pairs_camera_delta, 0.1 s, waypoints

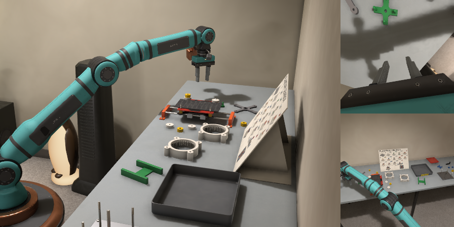R 165 -177 2119, -2 94 35, -89 14 -43, 46. Base. Camera 687, 2 -94 -35

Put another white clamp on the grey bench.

position x=+19 y=+26 z=-88 rotation rx=-1.0 ry=+30.8 rz=+11.3 | base forward=+0 left=+0 turn_left=+0.0
